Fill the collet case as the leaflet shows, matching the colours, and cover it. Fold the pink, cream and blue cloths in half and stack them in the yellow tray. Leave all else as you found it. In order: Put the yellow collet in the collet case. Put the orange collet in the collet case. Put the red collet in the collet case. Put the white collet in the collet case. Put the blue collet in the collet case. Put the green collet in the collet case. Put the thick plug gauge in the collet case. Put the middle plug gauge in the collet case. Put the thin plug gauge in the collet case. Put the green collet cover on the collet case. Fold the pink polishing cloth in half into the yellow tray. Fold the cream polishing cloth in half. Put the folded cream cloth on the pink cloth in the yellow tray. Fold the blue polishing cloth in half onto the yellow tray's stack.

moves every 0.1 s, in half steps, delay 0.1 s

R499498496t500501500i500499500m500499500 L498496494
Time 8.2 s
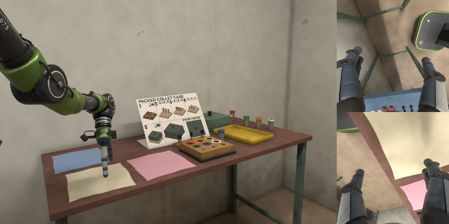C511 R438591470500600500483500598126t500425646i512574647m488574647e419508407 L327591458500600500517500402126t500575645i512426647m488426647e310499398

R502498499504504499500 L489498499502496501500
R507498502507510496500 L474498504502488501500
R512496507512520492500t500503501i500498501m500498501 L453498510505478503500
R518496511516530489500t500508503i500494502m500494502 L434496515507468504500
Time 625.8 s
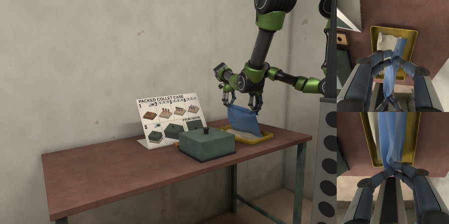C511 R622572599500600500581500558000t500494644i512508646m488508645e703536558 L595570638500600500583499555000t500508643i512491646m488492645e597526544

R481520487 L472512483
R481522487 L472518481
R481524485501498502500 L474522483
R479524485 L478522483
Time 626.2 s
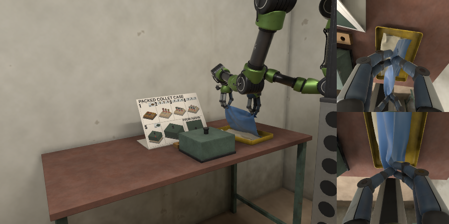C511 R619575597501600500580500560000t500494644i512508646m488508645e702536558 L590571636500600501582499557000t500508643i512491646m488492645e596527542

R481522485 L481520485
R484518488 L483518486
R486514489 L486514489
R490512493 L491512492
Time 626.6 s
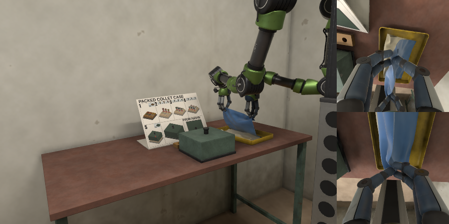C511 R616579595500600500579500561000t500494644i512508646m488508645e701536559 L587575633500600500582499558000t500508643i512491646m488492645e595527540

L494506495
hold
hold
hold
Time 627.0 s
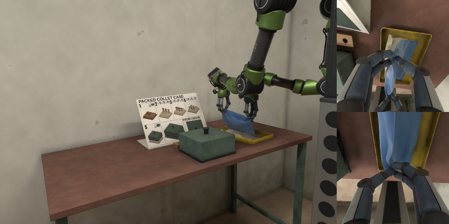C511 R615580595500600500579500561000t500494644i512508646m488508645e701536559 L586577633500600500582499557000t500508643i512491646m488492645e595528539

hold
hold
R501498498
hold
R503498497
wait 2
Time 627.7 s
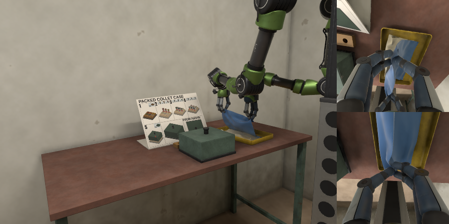C511 R615580594500600500579500561000t500494644i512508646m488508645e701536559 L586577633500600500582499557000t500508643i512491646m488492645e595528539

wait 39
R496504495 L499502496500498500500
R491508492499500498500 L496508493
R486516487499502498500 L493516490499500502500
R480522483500504500500 L490522486499502502500
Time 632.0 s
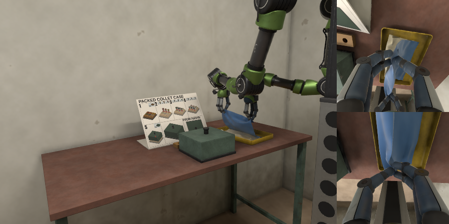C511 R614581594500600500579500561000t500494644i512508646m488508645e701536559 L585577632500600500581500558000t500508643i512491646m488492645e595528539

R477532478500506500500 L487528485500504500500
R471538473500506500500 L485536484500506500500
R468540470500506500500 L482542482500506500500
R468542468501506502500 L482548482500506500500
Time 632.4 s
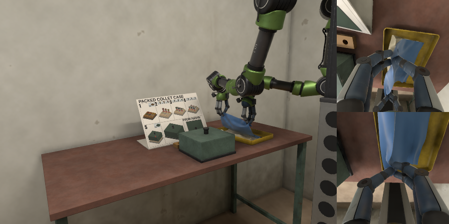C511 R610586591501600500581499559000t500494644i512508646m488508645e700536560 L583582630500600500583500556000t500508643i512491646m488492645e595528538

R468542470501506502500 L485552484500506500500
R471542473501506502500 L488554487500506500500
R477538480500506500500 L491552490500506500500
R487534485500506500500 L496546495501506502500
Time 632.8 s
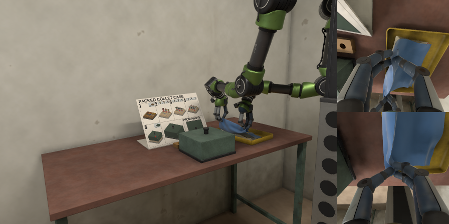C511 R605593586501600500583500556000t500494644i512508646m488508645e698536561 L580591628500600500585500553000t500508643i512491646m488492645e594528537

R498528492500506500500 L504538501502506501500
R508522500499506502500 L514530504502506501500
R519514507499506502500 L524520510500506500500
R529506512 L532510516500506500500
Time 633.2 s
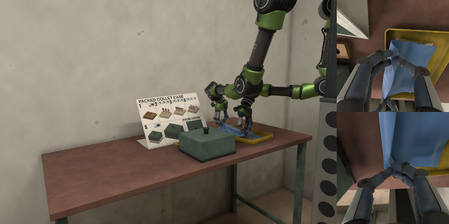C511 R604598585501600500585500553000t500494644i512508646m488508645e698536561 L581597628500600500586500551000t500508643i512491646m488492645e594528538

R534500517500504500500 L535502519
R537496520 L540496522
R540496522502502499500 L540494524
R542496523 L543494525
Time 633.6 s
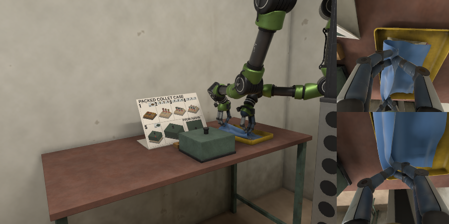C511 R609598588500600499586500551000t500494644i512508646m488508645e701536559 L586598632500600500587500549000t500508643i512492646m488492645e595527541

R544498522 L545498524
R544502522 L545502524
R542506523 L543504525
R542510521 L540508524
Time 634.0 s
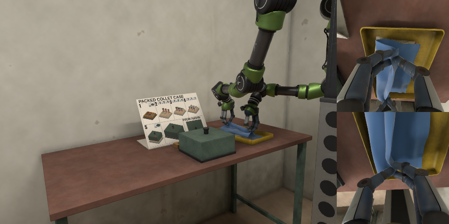C511 R616598592500600500586500551000t500494644i512508646m488508645e705536557 L593598636500600500587500549000t500508643i512492646m488492645e596526544

R540512522 L540510522
R537512520 L537512518
R532512518 L532512518
R527512515 L527512513
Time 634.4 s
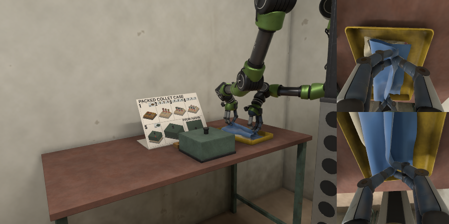C511 R623600596500600500586500551000t500494644i512508646m488508645e707536555 L600600640500600500587501549000t500508643i512492646m488492645e598524548

R522510510 L522508510
R515508508 L515506508
R509504503
L504502501
